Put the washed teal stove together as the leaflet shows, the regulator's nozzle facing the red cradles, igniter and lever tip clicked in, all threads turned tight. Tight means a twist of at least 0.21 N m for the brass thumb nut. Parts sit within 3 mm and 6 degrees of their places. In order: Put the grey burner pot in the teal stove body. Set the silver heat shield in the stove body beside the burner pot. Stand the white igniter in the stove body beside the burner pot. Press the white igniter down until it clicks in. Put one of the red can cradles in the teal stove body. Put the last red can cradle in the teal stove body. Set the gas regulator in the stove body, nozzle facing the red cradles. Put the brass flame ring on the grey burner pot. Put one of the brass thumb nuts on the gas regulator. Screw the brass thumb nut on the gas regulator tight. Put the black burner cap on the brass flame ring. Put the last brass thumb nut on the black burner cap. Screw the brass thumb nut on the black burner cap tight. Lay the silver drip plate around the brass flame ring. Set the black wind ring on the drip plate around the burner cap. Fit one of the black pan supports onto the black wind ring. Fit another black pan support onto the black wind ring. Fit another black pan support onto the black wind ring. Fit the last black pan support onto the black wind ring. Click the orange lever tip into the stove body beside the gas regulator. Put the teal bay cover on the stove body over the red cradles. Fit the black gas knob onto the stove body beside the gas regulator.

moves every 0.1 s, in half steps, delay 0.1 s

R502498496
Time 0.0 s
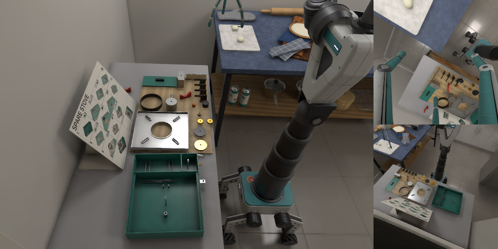C549 R560659570500600500501500400175t500404700i583548700m417548700e652590572

hold
hold
hold
R501496498
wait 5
B504504505
B512513517
B521522528
B523526532
B519520525
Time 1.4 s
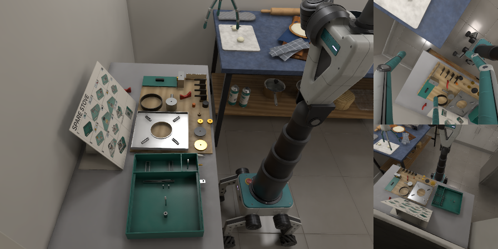C549 R550659564500600499505499400175t500404700i583548700m417548700e641590568

hold
hold
hold
hold
hold
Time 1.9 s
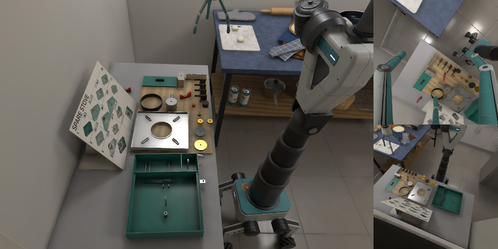C549 R539658553500600500509500400175t500404700i583548700m417548700e630590562

hold
hold
hold
hold
hold
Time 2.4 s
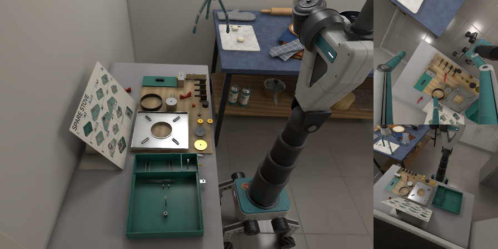C549 R539659554500600500509500400175t500404700i583548700m417548700e630590563

hold
hold
hold
R498498495499502502500
R494500495500506504500
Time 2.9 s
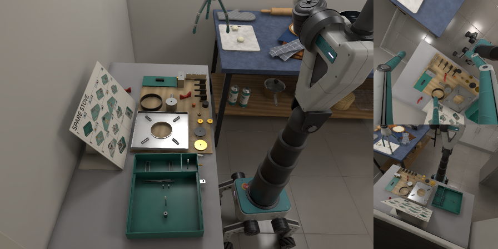C549 R539659553500600500509500400175t500404700i583548700m417548700e630590563

R486502491499510506500
R481502489497516510500
R474504485497520512500
R467506482495524515500
R461506479494528517500
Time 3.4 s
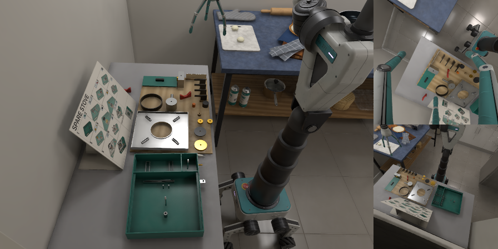C549 R535660552495600499500499400175t500404700i583548700m417548700e630591563

R454506476490532520500
R449506473489538523500
R442504468485542526500
R439502466482546529500
R433496464479548530500
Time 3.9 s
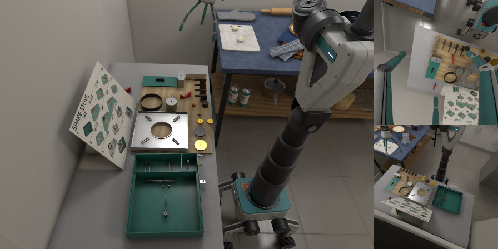C549 R523661547479598495476490403175t500404700i583548700m417548700e630591563

R430492462474550532500
R428484461470552534500
R425478462467552537500e508492497
R425468462464552538500e511484496
R427458463459550540500e512478494
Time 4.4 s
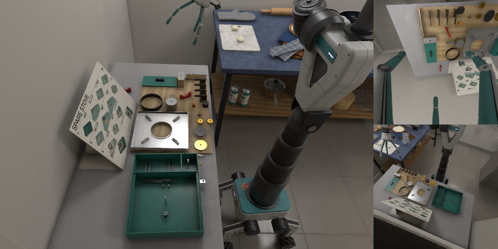C549 R507659540455589489449465421175t500404700i583548700m417548700e630591563

R429448459453548542500e514476494
R431436454449544542500e519468493
R437426446448534544500e515464492
R441420438456516545500e507454490
R449426431478492545500e494452490
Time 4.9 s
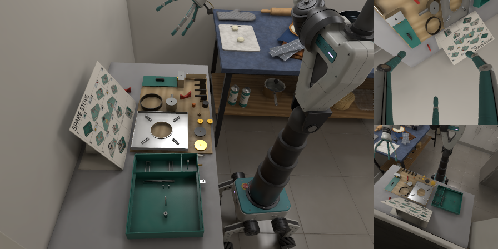C549 R489644529426565480447426458175t500404700i583548700m417548700e632585561

R458438426505470545500e480450490
R467454416528452544500e470452492
R476462398536438546500e459462494
R482452380527434551500e458486500
R483426374504438553500e460526510
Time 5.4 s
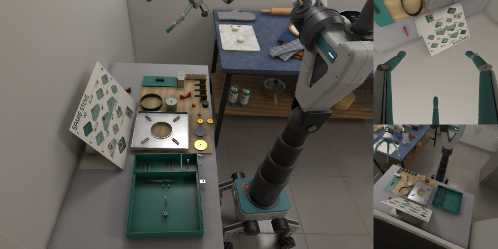C549 R482634514419546465481422441175t500404700i583548700m417548700e628578560

R490406373481444549500e463562518
R503402377467446537500e461588521
R517410377465444527500e451600519
R531428375472442517500e443594513
R544450370480438508500e431588509
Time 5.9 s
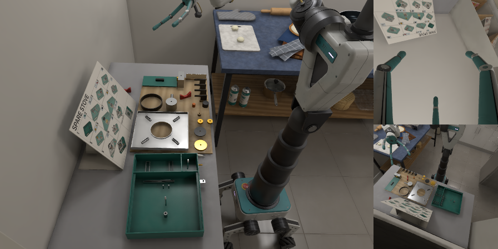C549 R481614487429516431526415454175t500404700i583548700m417548700e620588563

R554474373490436502500e424572501
R562496376501436494500e414558494
R564522384512438488500
R563540397524442483500
R559558415535446479500
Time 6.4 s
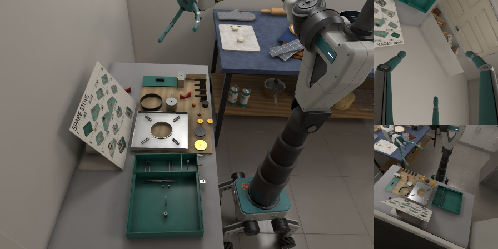C549 R495611461464514408540413471175t500404700i583548700m417548700e605603564

R552570434544452477500
R542580454552460474500e411504477
R532584475560470473500
R520584494566478474500
R508580515569488476500
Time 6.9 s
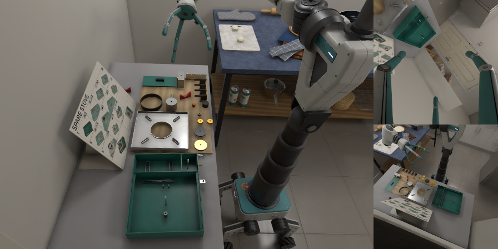C549 R506629451497546411536418456175t500404700i583548700m417548700e587607559

R496572531572496479500
R486560547570502483500
R479548557570508487500
R473536565568514488500
R470522572566518492500e462430473
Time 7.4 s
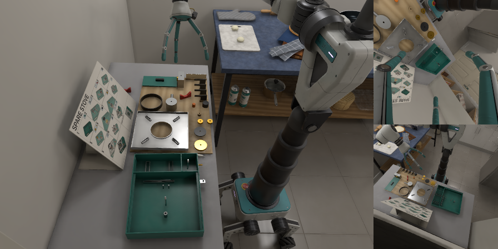C549 R504646462507584446526446420175t500404700i583548700m417548700e570603552

R467510573560522495500e475396474
R468498576556522498500
R470488577553524501500
R473484571548524501500
R475482561541522502500
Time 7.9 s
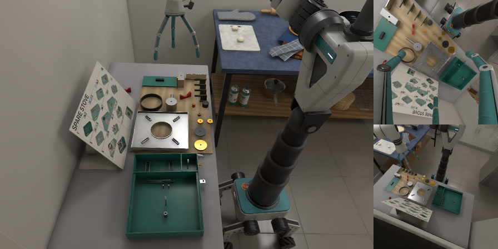C549 R498648478504597477512477404175t500404700i583548700m417548700e566589548

R478480550534518503500e488464483
R485480541527516504500
R490482531522512504500
R494486522514508502500
hold
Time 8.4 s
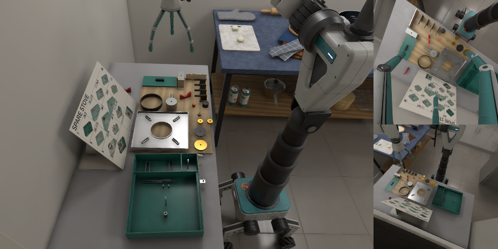C549 R493645489501600497501497400175t500404700i583548700m417548700e563582545

R501496503504502502500
R503498499
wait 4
R504496495
R505494494
hold
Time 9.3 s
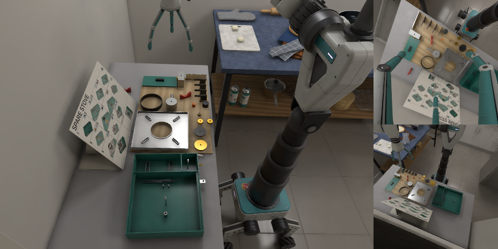C549 R493645490500600500499500400175t500404700i583548700m417548700e563581544

hold
hold
hold
R504502497
R504510497e498528504
R504522497e496548505
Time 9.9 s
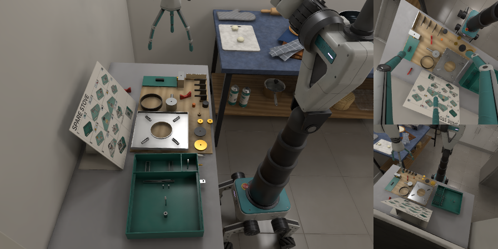C549 R493644490500600500499500400175t500404700i583548700m417548700e563581544

R503534499e494568504
R503544499e494578504
R503556499e494588504
R504566497e494592504
R502572496e495594506
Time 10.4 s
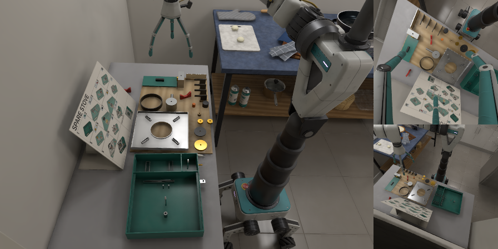C549 R493653490500600500499500400175t500404700i583548700m417548700e562593545

R501566498e494584504
R501560498e495576502
R504556497501500498500e495574502
R504558497e496578505
R504558497e494580504
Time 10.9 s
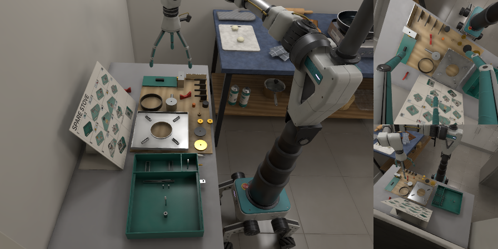C549 R493667490500600500499500400175t500404700i583548700m417548700e560609545

R501558498e496580505
R502558496e495580506
R501558498e495578506
R501558498e495578506
R503562499e495580506
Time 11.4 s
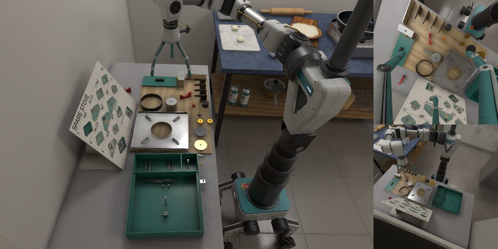C549 R493679490501600500499500400175t500404700i583548700m417548700e559624545

R504558497e495576506
R504554497e495572506
R504550497e493570505
R501552498e491572505
R501552498e491574505
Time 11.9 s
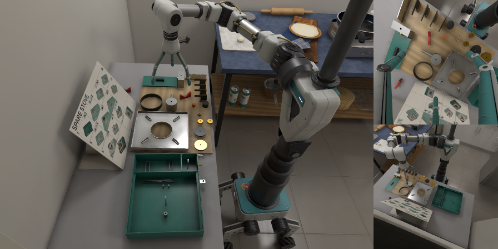C549 R493692490501600500499500400175t500404700i583548700m417548700e557642546

R501546498e493568505
R504542497e493564505
R504542497e490566506
R504542497e490572506
R503534499e488570506
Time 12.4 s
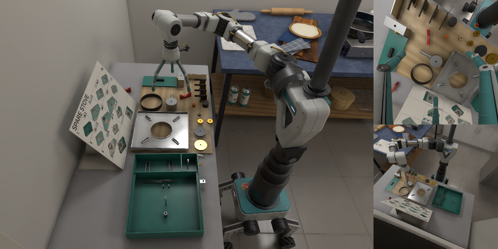C549 R493702489501600500500500400175t500404700i583548700m417548700e554655547

R504522500e493560505
R504508497499500502500e495538502
Re501522503
R504498497
hold
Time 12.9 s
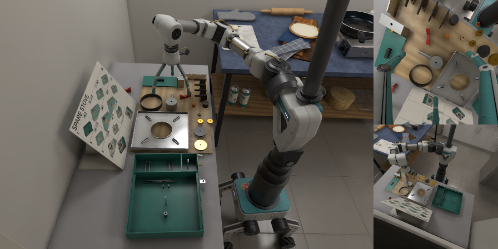C549 R493704490500600500499500400175t500404700i583548700m417548700e553663547

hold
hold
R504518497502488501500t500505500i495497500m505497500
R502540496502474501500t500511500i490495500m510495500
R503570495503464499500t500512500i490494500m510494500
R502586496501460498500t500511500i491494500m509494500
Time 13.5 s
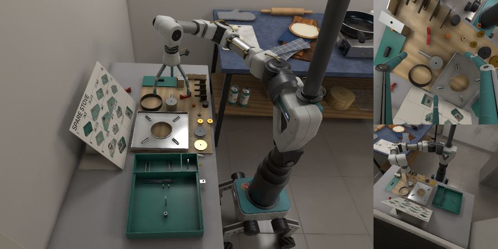C549 R493707490500600500505500400165t500410700i577545700m423545700e553664548

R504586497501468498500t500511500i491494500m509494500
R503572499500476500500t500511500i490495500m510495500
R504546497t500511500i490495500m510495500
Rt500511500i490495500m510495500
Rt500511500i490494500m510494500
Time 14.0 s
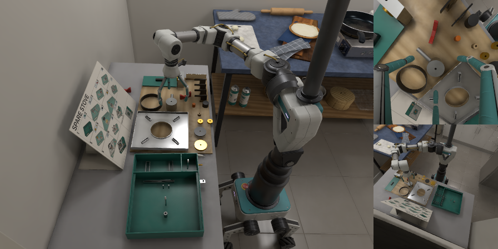C549 R493722489501600501525500403127t500430700i561535700m439535700e555668549

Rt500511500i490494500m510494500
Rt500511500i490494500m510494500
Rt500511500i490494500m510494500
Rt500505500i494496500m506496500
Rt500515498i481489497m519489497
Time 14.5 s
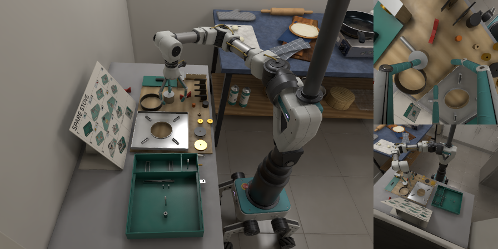C549 R493723489500600501526500403089t500449700i544526700m456526700e556669549

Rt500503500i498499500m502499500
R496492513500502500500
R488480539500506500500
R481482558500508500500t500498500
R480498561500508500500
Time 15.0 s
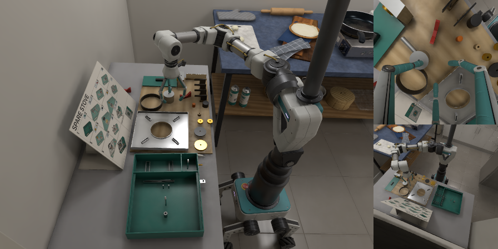C549 R492722491501600501525500403078t500454700i539523700m461523700e556668549

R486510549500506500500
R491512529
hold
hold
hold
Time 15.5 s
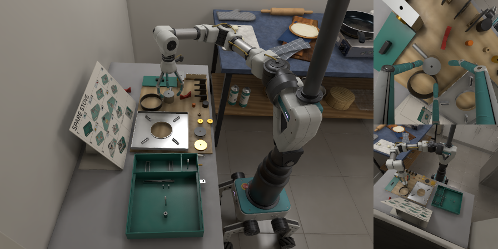C549 R489723500501600500521500402079t500453700i540523700m460523700e559668551

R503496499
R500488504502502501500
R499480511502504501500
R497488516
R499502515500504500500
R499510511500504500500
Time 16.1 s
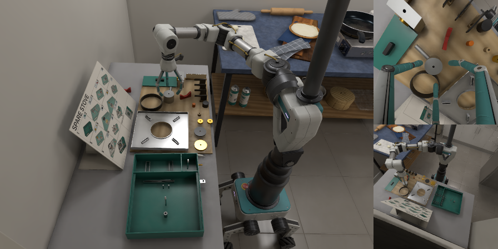C549 R489721502500600501520501402079t500453700i540523700m460523700e560668552

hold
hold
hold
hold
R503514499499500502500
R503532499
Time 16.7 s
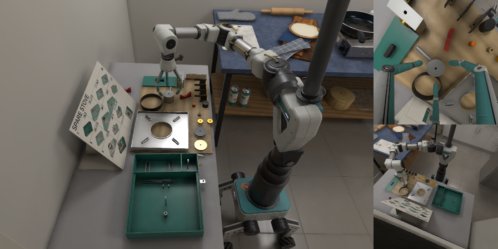C549 R488723503500600501518501402079t500453700i540523700m460523700e560668552

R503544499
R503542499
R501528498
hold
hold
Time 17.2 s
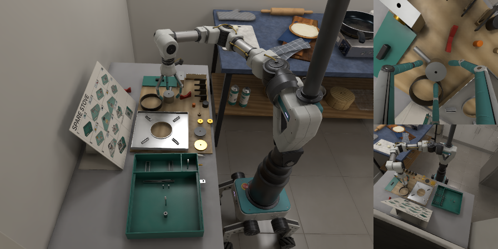C549 R488731504500600500518500402079t500453700i540523700m460523700e562670553

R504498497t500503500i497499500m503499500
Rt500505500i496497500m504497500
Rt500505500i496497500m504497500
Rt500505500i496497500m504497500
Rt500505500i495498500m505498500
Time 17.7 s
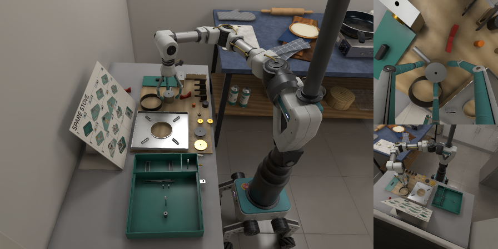C549 R488731504500600500518500402070t500458700i536521700m464521700e562670553

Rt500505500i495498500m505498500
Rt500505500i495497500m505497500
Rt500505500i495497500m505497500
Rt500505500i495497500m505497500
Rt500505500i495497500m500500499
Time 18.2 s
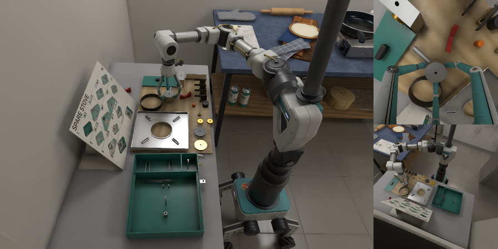C549 R488731503500600500518500402054t500466700i529517700m471517700e562670553

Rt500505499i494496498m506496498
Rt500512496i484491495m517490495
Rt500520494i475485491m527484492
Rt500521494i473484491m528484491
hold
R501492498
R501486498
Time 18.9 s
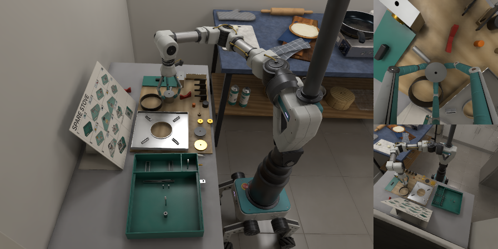C549 R488731504500600500518500402049t500470699i527516699m473516699e562670553

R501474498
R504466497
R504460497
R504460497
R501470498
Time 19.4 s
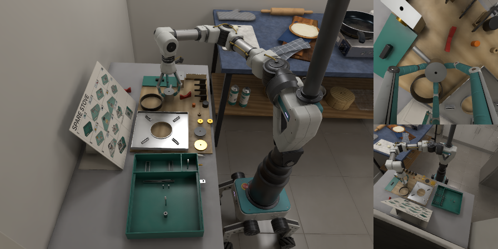C549 R488726503500600500518500402049t500470699i527516699m473516699e562669552

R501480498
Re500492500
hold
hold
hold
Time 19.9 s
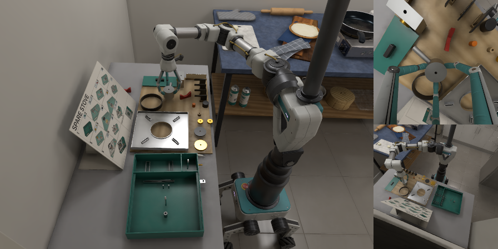C549 R488723504500600500518500402049t500470699i527516699m473516699e561668552

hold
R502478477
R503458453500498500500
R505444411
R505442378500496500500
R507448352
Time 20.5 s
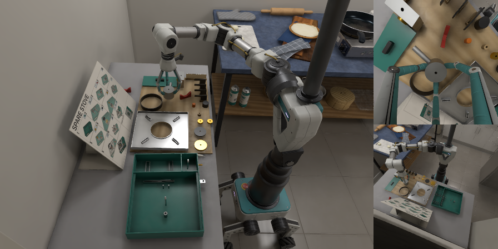C549 R488718495500600500519500402049t500470699i527516699m473516699e554667548

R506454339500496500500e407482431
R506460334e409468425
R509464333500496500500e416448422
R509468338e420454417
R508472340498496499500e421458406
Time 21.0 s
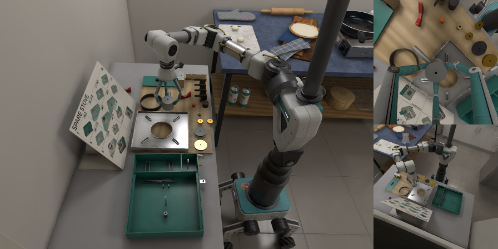C549 R489710464500600500521500402049t500470699i527516699m473516699e535660532

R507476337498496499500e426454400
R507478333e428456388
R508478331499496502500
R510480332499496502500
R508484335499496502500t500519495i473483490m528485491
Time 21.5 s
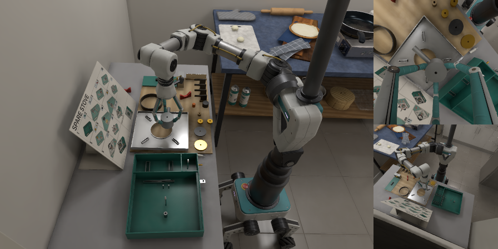C549 R490706434500600500523500403049t500470699i527516699m473516699e523652514

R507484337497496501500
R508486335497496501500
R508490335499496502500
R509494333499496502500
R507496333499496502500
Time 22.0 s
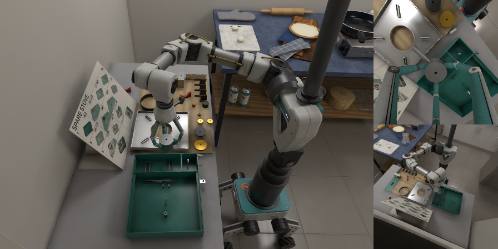C549 R491703401500600500526500403049t500470699i527516699m473517699e513649485

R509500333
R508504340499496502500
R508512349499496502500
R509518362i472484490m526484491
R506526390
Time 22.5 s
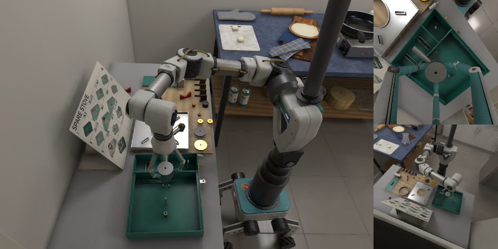C549 R492704369500600500529500404049t500470699i527516699m473517699e512647454

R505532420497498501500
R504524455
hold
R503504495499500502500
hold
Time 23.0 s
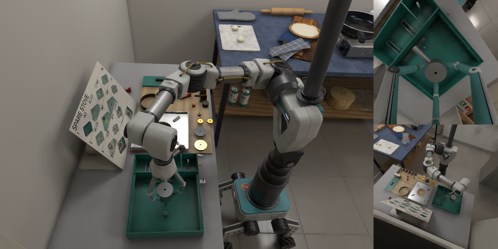C549 R492710353500600499530499405049t500469699i526516699m473517699e515650439

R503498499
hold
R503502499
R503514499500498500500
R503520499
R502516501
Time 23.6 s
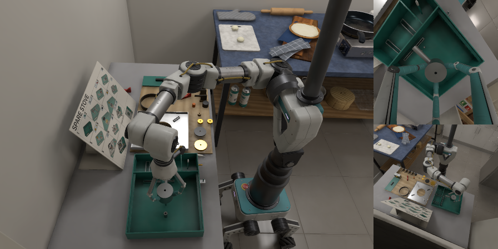C549 R493711353500600499530499405049t500469699i526516699m473517699e515651439

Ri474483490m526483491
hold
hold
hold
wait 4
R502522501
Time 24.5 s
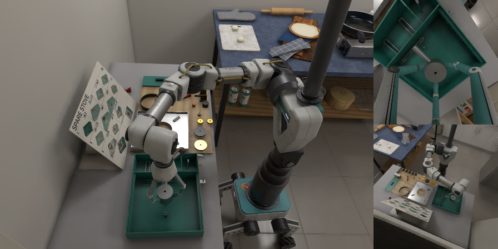C549 R493713353500600499531499405049t500469699i526516699m473516699e514651439

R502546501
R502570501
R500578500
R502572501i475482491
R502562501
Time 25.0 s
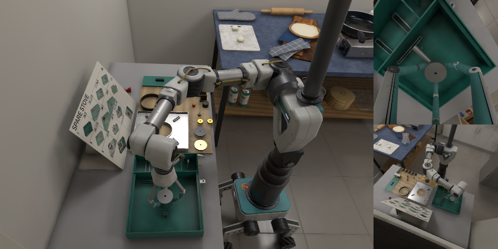C549 R493724353500600499531499405049t500469699i526516699m473516699e514656440

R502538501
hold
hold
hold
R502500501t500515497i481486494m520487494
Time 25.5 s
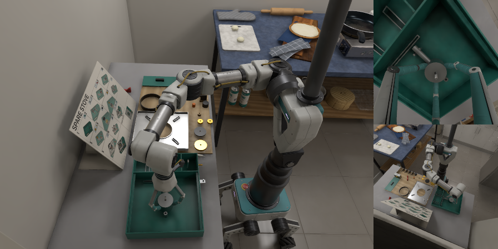C549 R493730353500600499531499405049t500469699i526516699m473517699e513660441

Rt500505499i493495498m507495498
Rt500499500i501500500m499500500
Rt500499500i501500500m499501500
Rt500498500i501500500m499501500
Rt500498500i501500500m499501500
Rt500494500i505503500m496502500
Rt500494500i507503500m495502500
hold
Rt500498501i502501500
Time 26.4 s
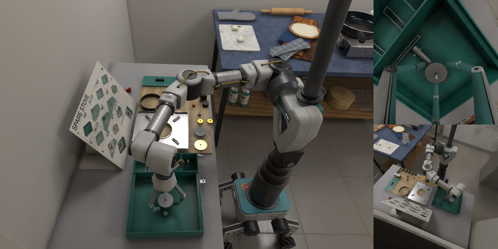C549 R492730353500600499530499405063t500462699i533520699m467520699e513660441

hold
hold
R503470499
R504440502500498500500t500503500i498498500m502498500
R507406523500488500500t500509500i493496500m507496500
R512394554500476500500t500512500i490494500m510494500
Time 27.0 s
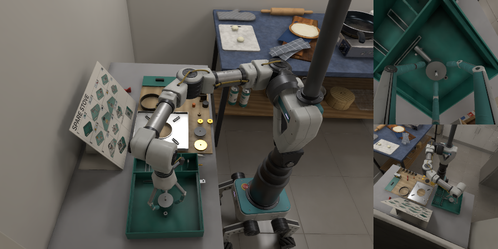C549 R493723354500600499532499405060t500464700i532519699m468518699e513657441

R518402593500462500500t500512500i490494500m510494500
R523422624500450500500t500512500i490494500m510494500
R527442642500442500500t500505500i491495500m509495500
R530458654502438501500t500505500i496498500m504498500
R531468657503434499500
